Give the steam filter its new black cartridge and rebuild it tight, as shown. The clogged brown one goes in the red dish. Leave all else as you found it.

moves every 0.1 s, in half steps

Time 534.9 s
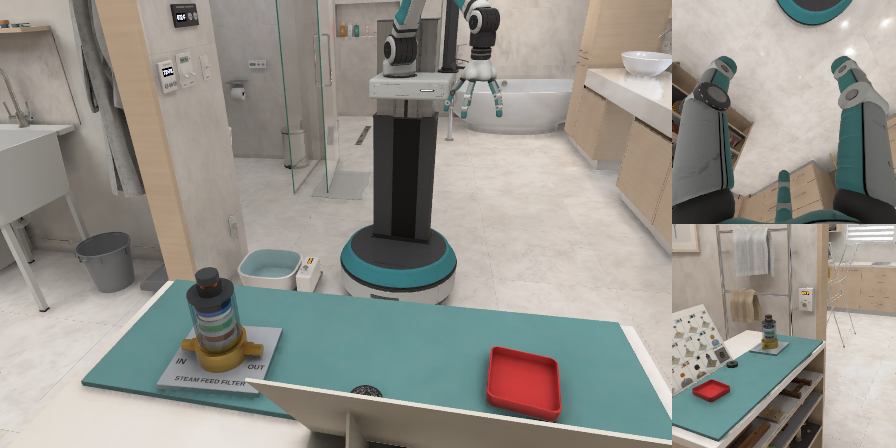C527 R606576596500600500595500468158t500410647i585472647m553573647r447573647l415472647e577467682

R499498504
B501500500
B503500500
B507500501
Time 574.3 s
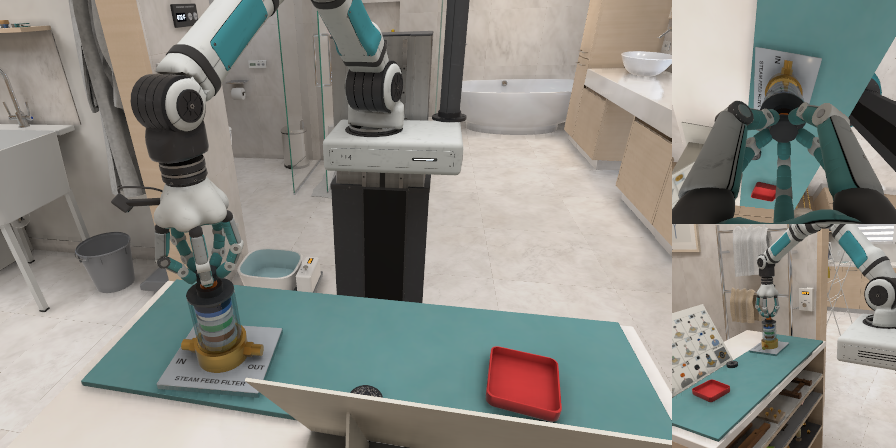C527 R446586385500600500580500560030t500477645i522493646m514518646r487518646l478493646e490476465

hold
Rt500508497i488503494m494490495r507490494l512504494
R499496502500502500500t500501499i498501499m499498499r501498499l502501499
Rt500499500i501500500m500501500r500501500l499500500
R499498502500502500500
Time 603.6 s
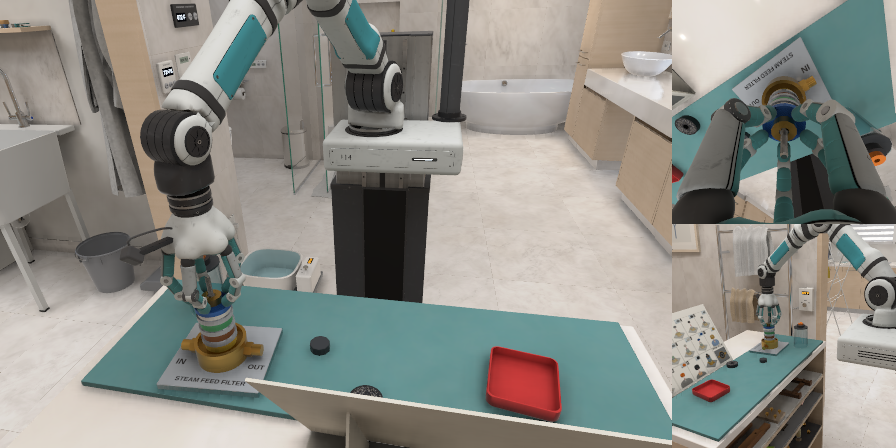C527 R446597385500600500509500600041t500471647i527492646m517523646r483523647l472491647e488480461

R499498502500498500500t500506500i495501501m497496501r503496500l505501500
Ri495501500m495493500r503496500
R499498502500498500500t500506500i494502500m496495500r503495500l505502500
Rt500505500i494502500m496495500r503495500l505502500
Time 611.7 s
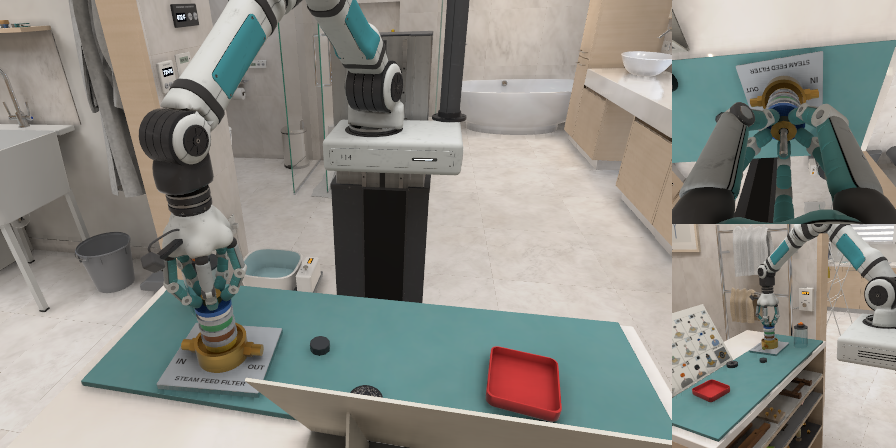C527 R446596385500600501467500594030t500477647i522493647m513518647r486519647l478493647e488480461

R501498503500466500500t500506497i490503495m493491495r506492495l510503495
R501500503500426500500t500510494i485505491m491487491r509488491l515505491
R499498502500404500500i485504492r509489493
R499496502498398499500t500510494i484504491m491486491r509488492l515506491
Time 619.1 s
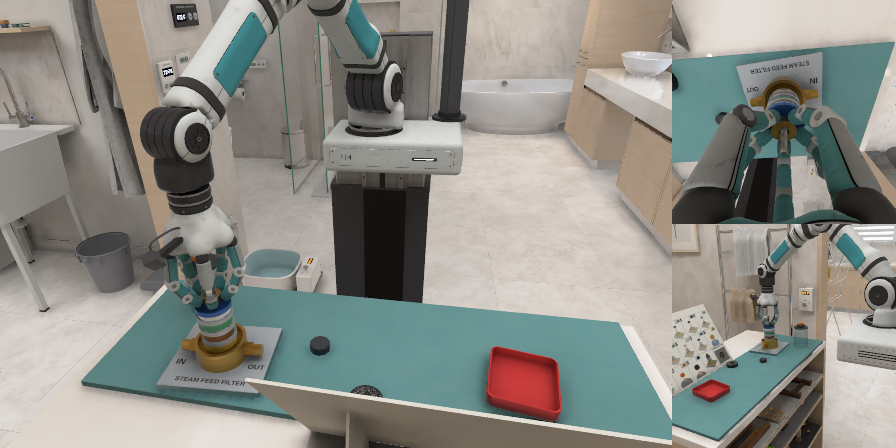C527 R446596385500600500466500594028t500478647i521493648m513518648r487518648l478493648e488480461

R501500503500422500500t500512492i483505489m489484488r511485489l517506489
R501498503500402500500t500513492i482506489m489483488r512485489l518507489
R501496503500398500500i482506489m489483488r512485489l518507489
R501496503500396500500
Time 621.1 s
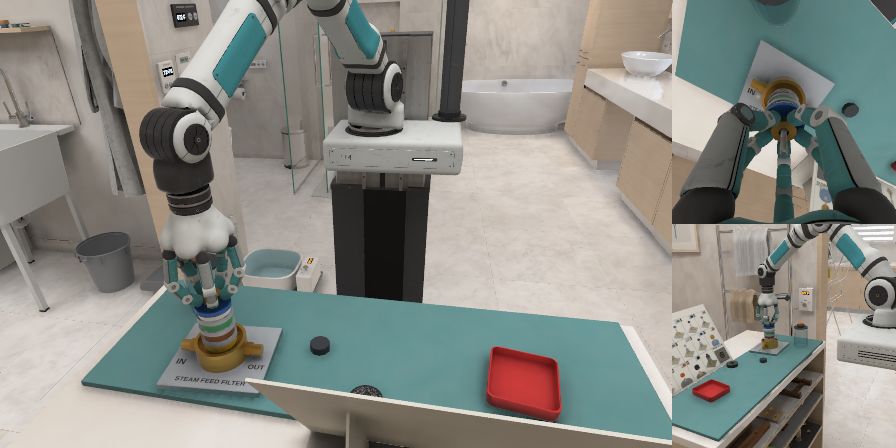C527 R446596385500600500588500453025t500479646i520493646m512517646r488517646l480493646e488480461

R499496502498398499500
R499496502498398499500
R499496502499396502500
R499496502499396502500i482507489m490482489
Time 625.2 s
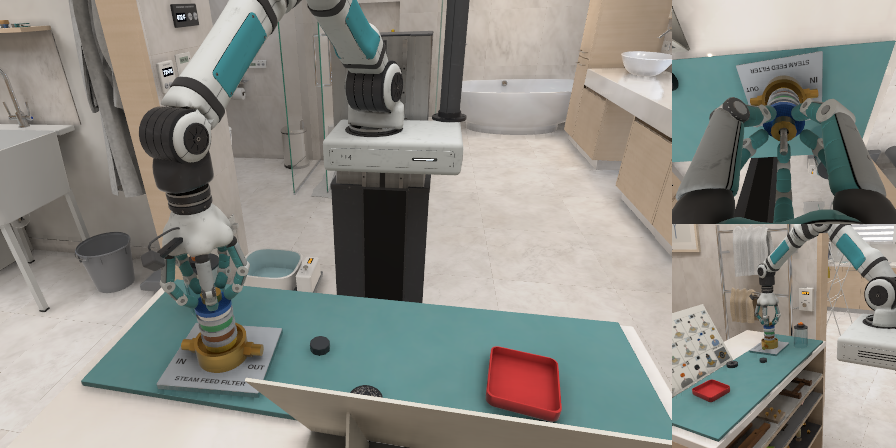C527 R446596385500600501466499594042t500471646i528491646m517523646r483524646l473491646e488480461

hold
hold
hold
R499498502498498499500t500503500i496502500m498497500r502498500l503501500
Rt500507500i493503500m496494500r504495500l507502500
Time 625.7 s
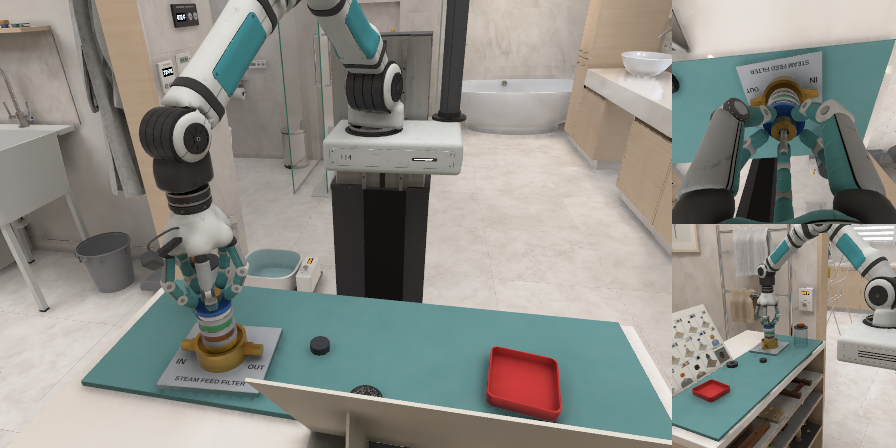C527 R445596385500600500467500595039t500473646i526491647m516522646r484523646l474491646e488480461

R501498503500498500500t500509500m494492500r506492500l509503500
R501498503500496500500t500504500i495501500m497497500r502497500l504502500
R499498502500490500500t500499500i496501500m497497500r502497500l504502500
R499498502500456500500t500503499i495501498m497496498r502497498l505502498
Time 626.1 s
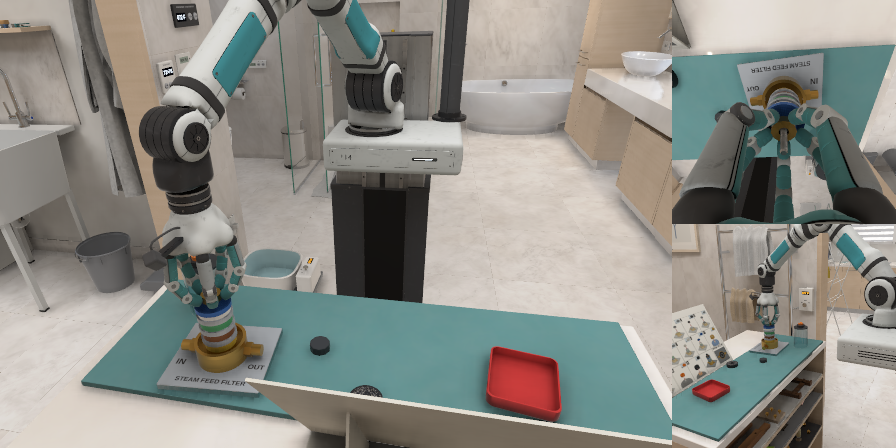C527 R446596385500600500459500591030t500477647i521493647m513518647r486518647l479493647e488480461

R501498503500416500500t500510495i488504493m493489493r508490494l513504493
R501498503500400500500t500515492i481506488m489483488r512484489l520507488
R499498502500398500500i480506488m488483488r513484489l520508488
R499496502500396500500
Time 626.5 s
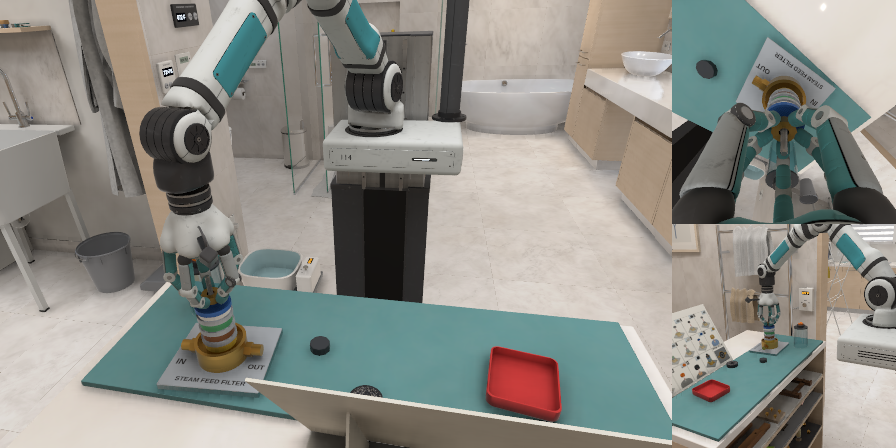C527 R446596385500600500408500538026t500479646i520495646m512517646r487516646l481493646e488480461

R499496502500396500500
R499496502500396500500i480504489
R499496502500396500500
R499496502500398500500
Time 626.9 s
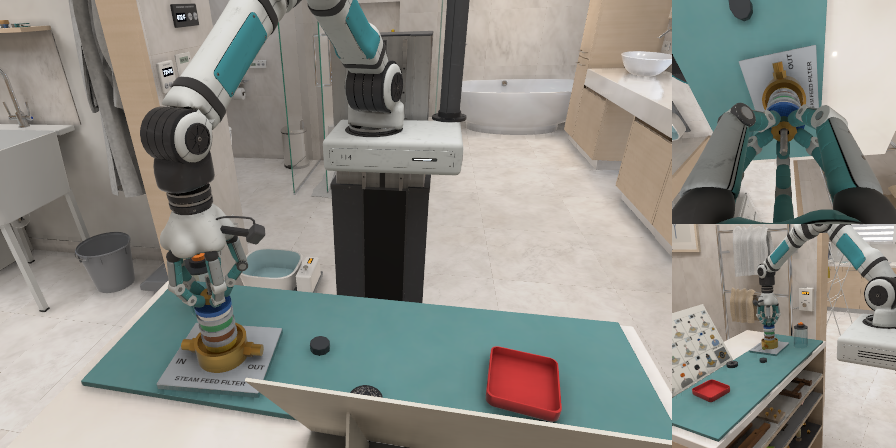C527 R446596385500600500408500460026t500479646i520494646m512517646r487516646l481493646e488480461

R499496502500398500500
R499496502500396500500
R499496502500396500500
R499496502500398500500
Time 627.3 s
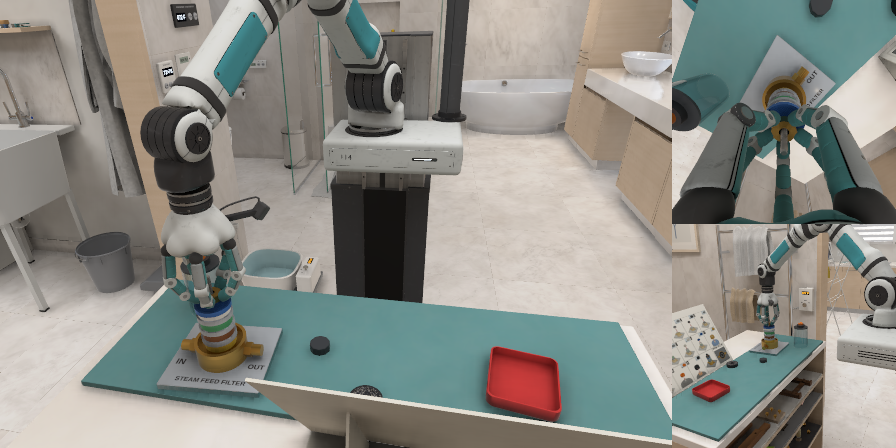C527 R446596385499600500464500407026t500479646i520494646m512517646r487516646l481493646e488480462

R499496502500398500500
R499496502500396500500r514486490
R499496502500396500500
R499496502500398500500
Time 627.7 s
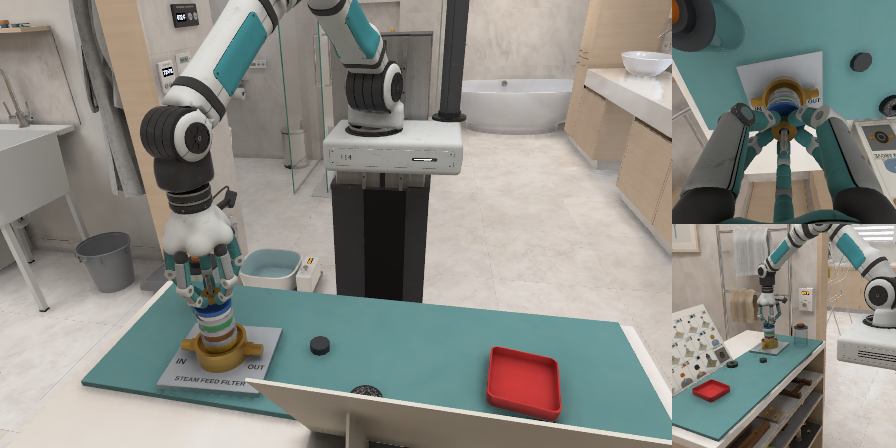C527 R446596385500600500541500409026t500479646i520494646m512517646r487517646l481493646e488480462

R499496502500398500500
R501496503500396500500
R501496503500396500500
R501496503500398500500
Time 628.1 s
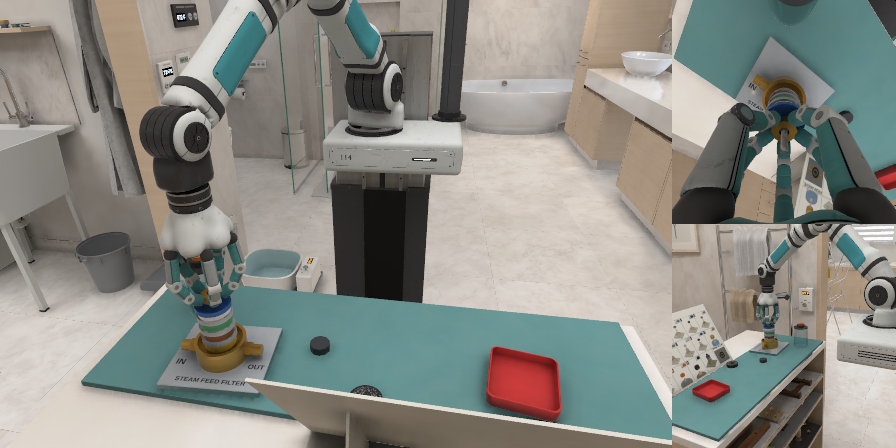C527 R446596385500600500594500466026t500479646i520494646m512517646r487517646l481493646e488480462

R499494502500398500500
R499494502500396500500
R499494502500396500500
R501494503500400500500
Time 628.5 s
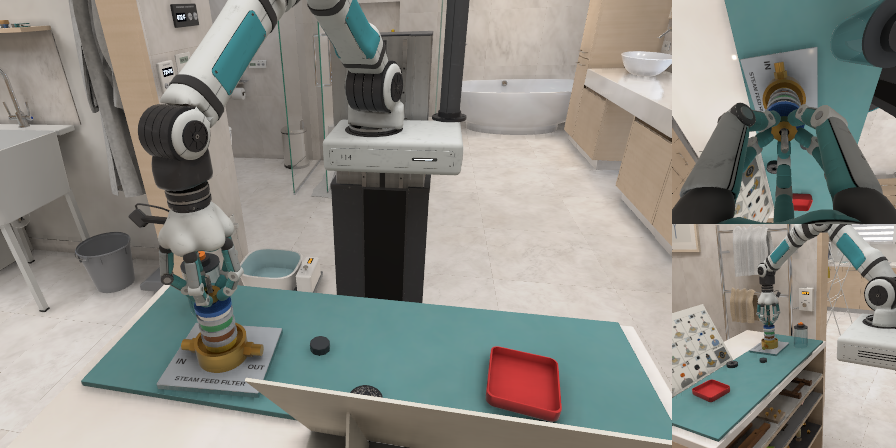C527 R445595385500600500590500543026t500479646i520494646m513517646r488517646l481494646e488480462

R501496503500432500500t500513493m486485489r513485489l518507489
R501498503500474500500
hold
hold
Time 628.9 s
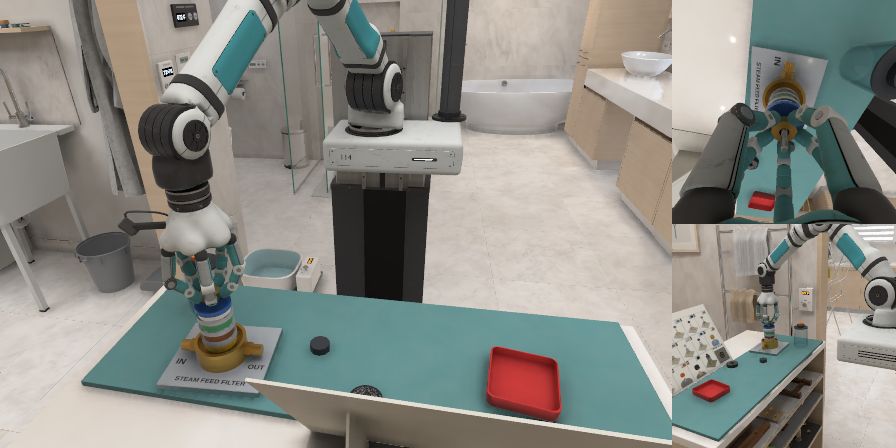C527 R446595385500600500579500561026t500479646i520494646m512517646r488517646l481494646e488480462

R499484502
R499468502
R501452503
R501440503
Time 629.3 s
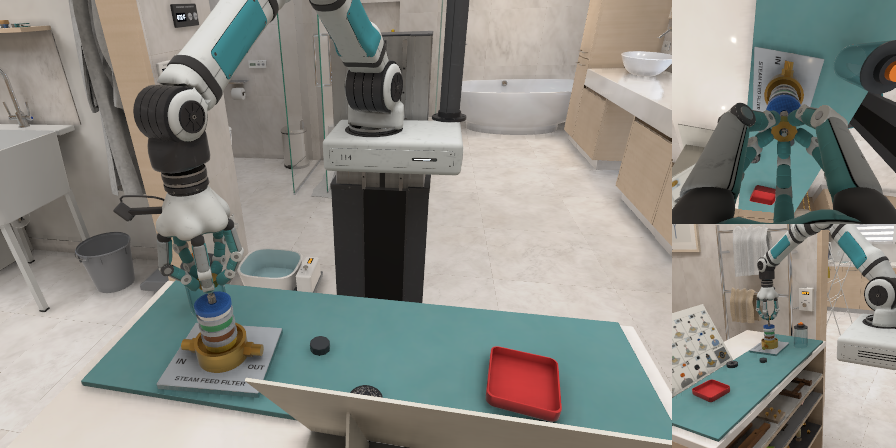C527 R446587385500600500580500561026t500479646i520494646m512517646r488517646l481494646e489477464

R499436502
R501442504
R510462514
R521486524500502500500
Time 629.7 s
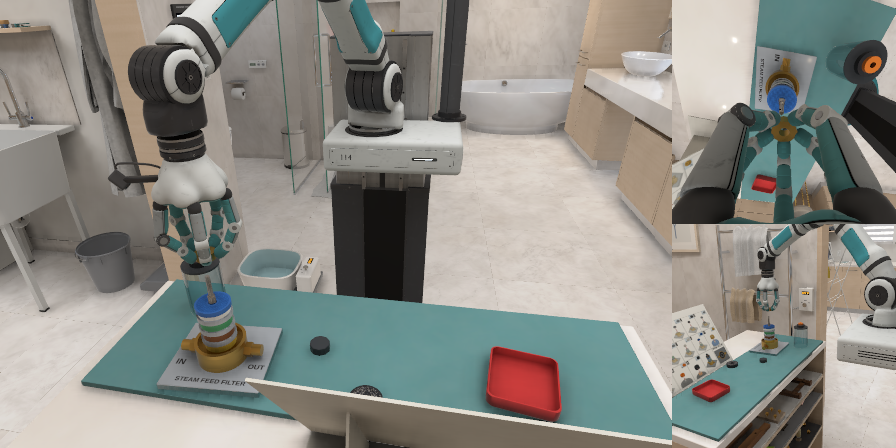C527 R447577387500600500580500560026t500479646i520494646m512517646r488517646l481494646e492473468

R537518539500508500500
R548542551500514500500
R551558554500516500500
R551564554500516500500
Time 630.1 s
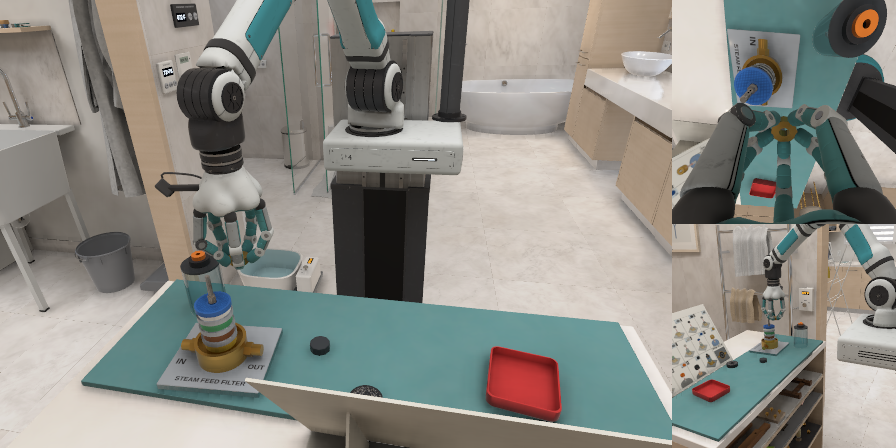C527 R457588398500600500586500552026t500479646i520494646m512517646r488517646l481494646e496469473

R547570553500516500500
R546572550500516500500
R545574548501516498500
R542576544501516498500
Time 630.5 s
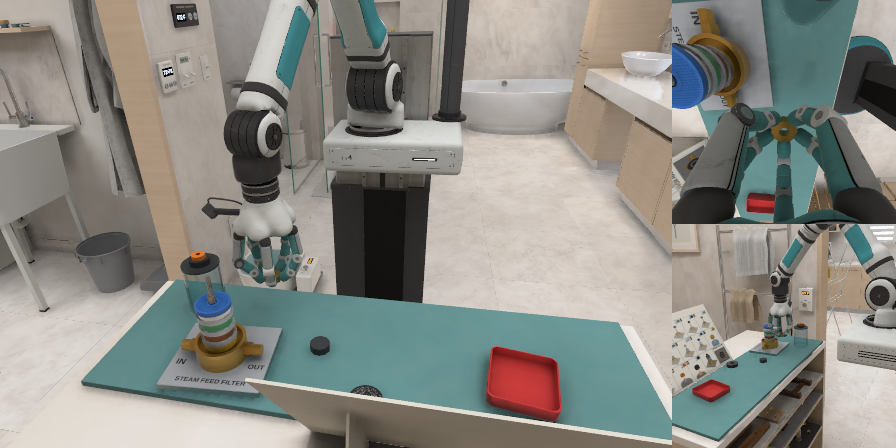C527 R467605408500600500591500541026t500479646i520494646m512517646r488517646l481494646e498468472

R538582543500518500500
R533584537500516500500
R523576525500510500500
R512566515498506499500
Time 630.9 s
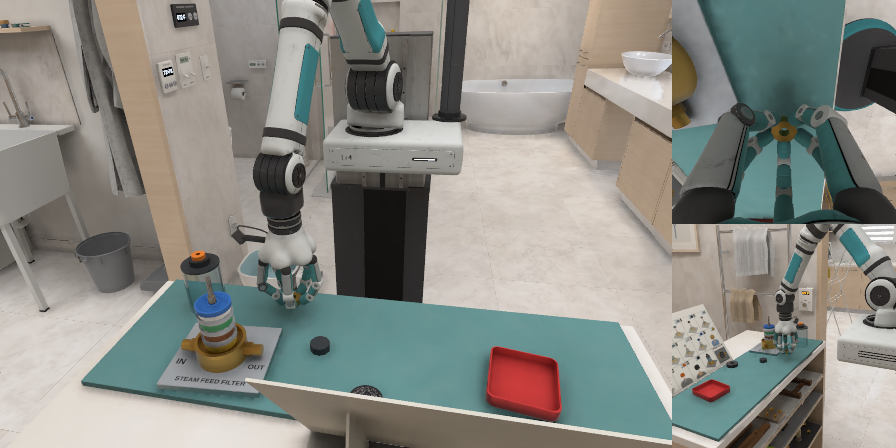C527 R474623415500600501595500531026t500479646i520494646m512517646r488517646l481494646e496473466

R505546510
R500524506
R499508502
Rt501513493i481506488m485485488r514485488l518506489
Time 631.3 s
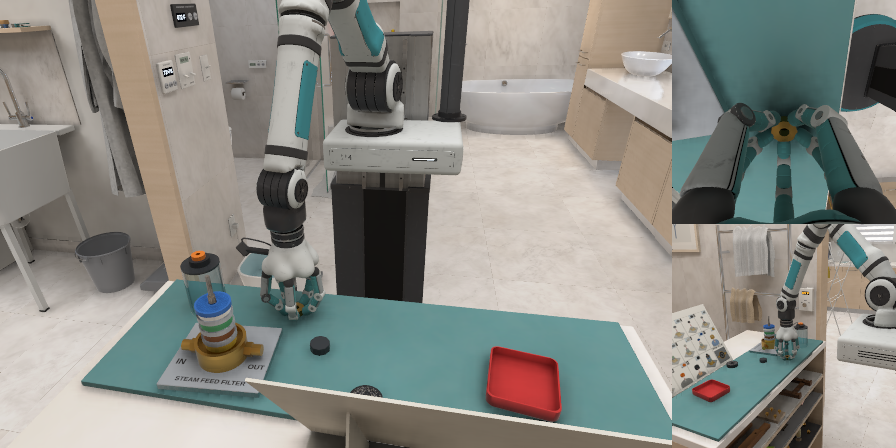C527 R474628415501600500595499530026t500479646i520494646m512517646r488517646l481494646e494477462

hold
R499498502
Rt501510496i485504493m489488492r511489492l514505493
R501498503500502500500t500503499i495501498m496496498r504496498l505502498
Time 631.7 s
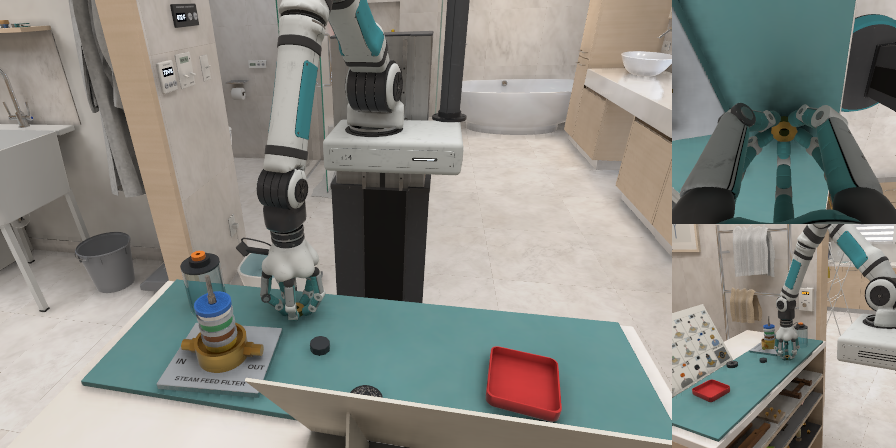C527 R474628415501600500595500530026t500479646i520494646m512517646r487517646l481493646e494477462

Rt500499500i500499500m501500500r500501500l499500500
R499498502500502500500i500500499
Rt500500499i500500499m500500499r500500499
R499498502500502500500t500499499i501500499m500501499r500500499l500500499
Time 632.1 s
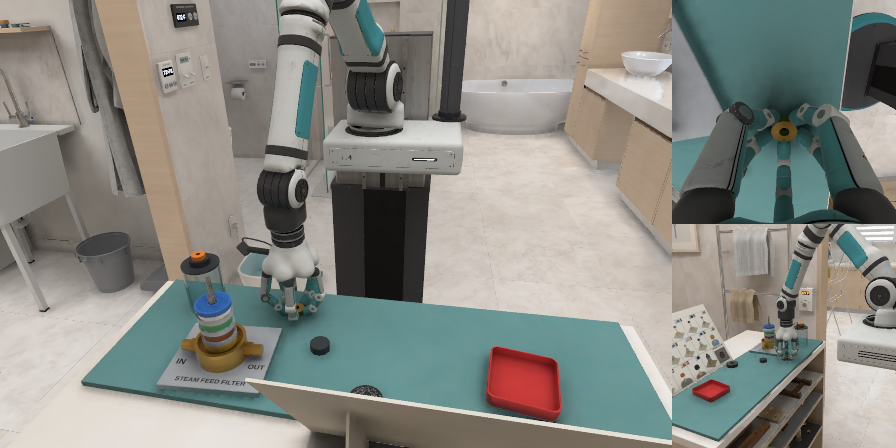C527 R474628415501600500596499529030t500477646i522494646m514519646r486519646l479493646e495477462

R499494502t500497500i502499500m501502500r499502500l498499500
R499480502500502500500t500492500i507497500m504506500r496506500l492497500
R499460502t500490500i510496500m506509500r494509500l489497500
R497434501500502500500t500488500i511496500m507510500r493510500l488496500
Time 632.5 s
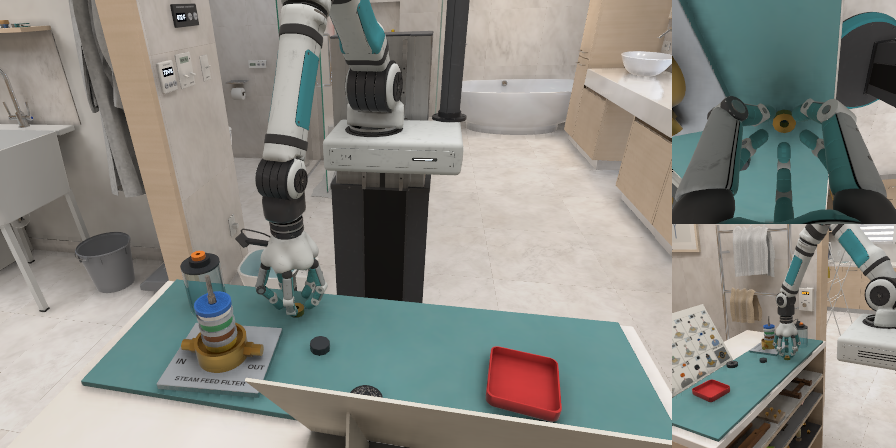C527 R474622415500600500596500528046t500468646i529491646m518525646r482525646l471490646e496474465

R496414499500504500500t500488501i512496501m507510501r493510501l488497501
R492406493500506500500t500488501i511496501m507509501r493510501l488496501
R488406487500506500500t500493500m505507500
R478408479500508500500i505498500
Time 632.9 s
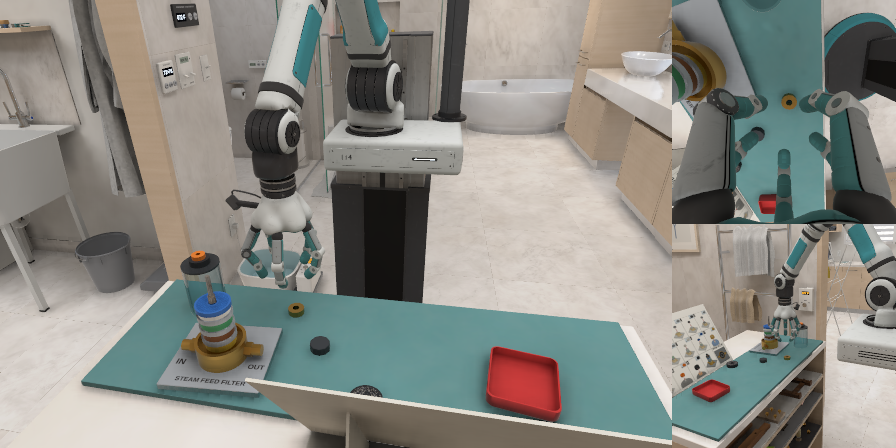C527 R472601413500600499597500523071t500456646i541487647m525535647r475535647l459486647e501465476

R470412472500508500500t500499500m502502500
R461422461502508501500r499501500
R452432451502508501500
R444450444501508498500
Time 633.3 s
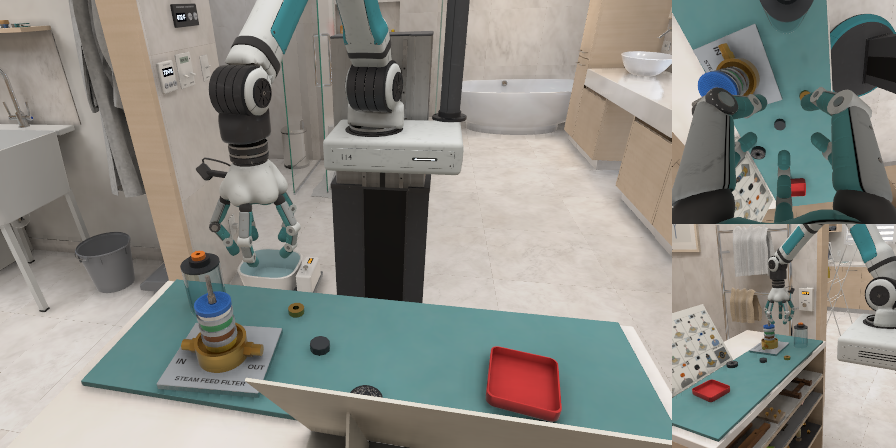C527 R462585403500600500599500517074t500455646i543486647m526536647r474536647l458486647e501464479

R437464437501508498500
R435478437500506500500
R437488439497506501500
R452494451
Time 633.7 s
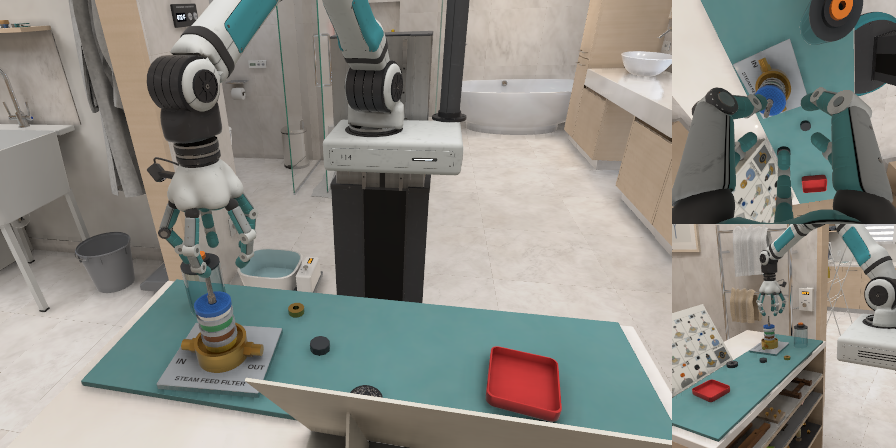C527 R449581389500600500599500512074t500455646i543486647m526536647r474536647l458486647e494471470

R467496467500502500500
R484498486
hold
hold
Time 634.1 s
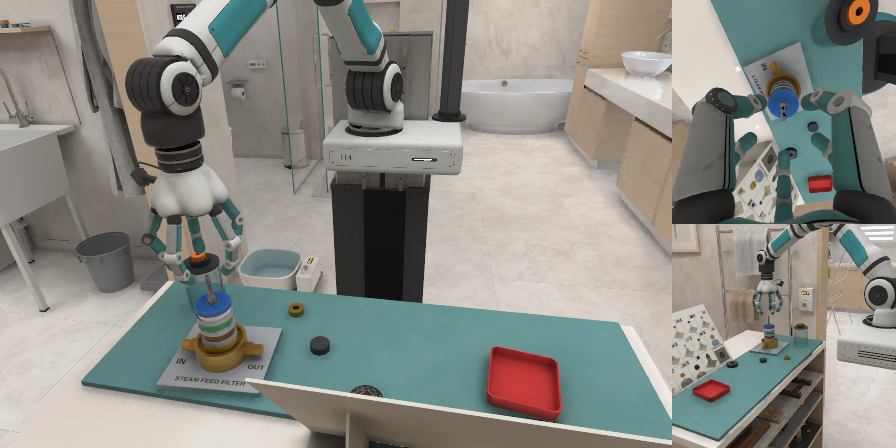C527 R446581386501600500599499512074t500455646i543486647m526536647r474536647l458486647e491475466

R499518502
R500540500
R499556502
R499562502
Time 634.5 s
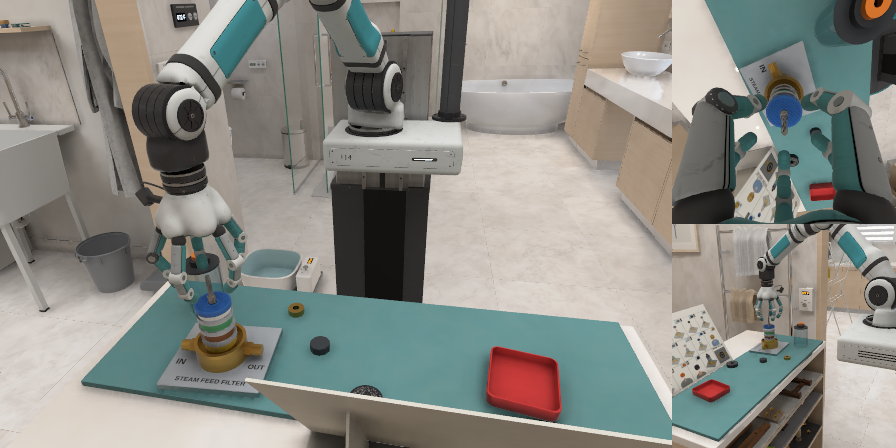C527 R445590385501600500599499512074t500455646i543486647m526536647r474536647l457486647e489478464

R501564503
R501564503
R501562503
R501558503
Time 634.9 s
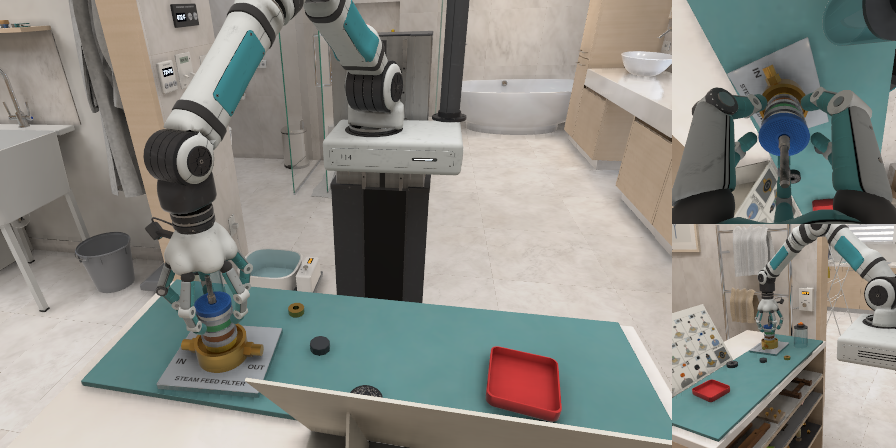C527 R446605385501600501599499512074t500455646i543486647m526536647r474536647l457486647e487483459

R499542502
R499526502
R499510502
hold
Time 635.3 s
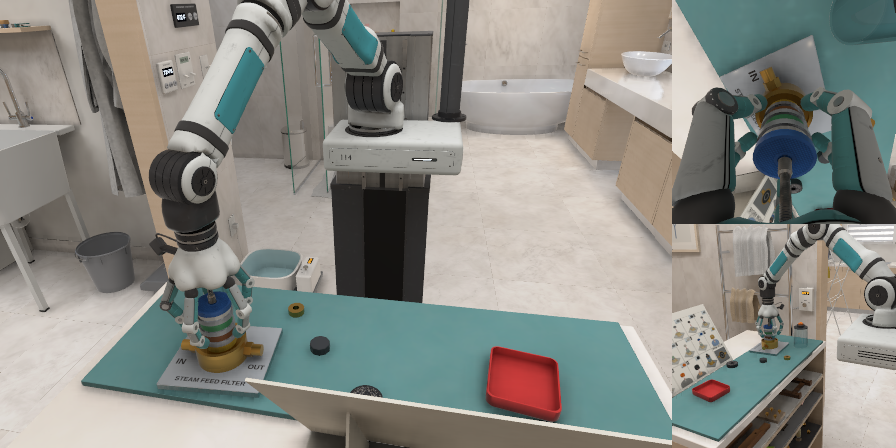C527 R446610385500600500599500512074t500455646i543486647m526536647r474536647l457486647e485486456

R501498503
hold
Rt500501500i498500500m499498500r501498500l503501500
Rt500505500i495502500m497495500r503495500l506502500
Rt500508500i492503500m495493500r505493500l509503500
Rt500510500i490503500m494492500r506492500l506502499
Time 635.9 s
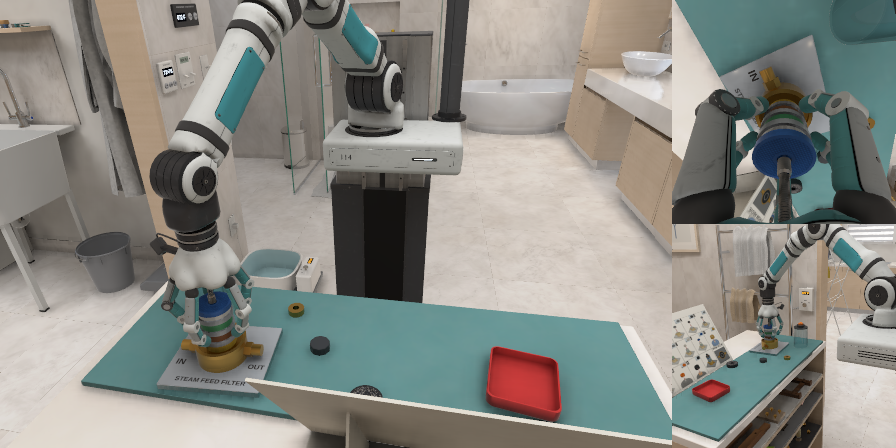C527 R446610385500600500599500512065t500460646i539488647m524532647r476532647l463488647e485486456

Rt500505500i495501500m496496500r503496500l506502499
Rt500505500i495501500m497496500r503496500l505502500
Rt500501499i497501499m498497499r502497499l503501499
Rt500505498i492503497m495493497r505493497l507503497
Rt500508497i488504495m493489495r508490495l512504495
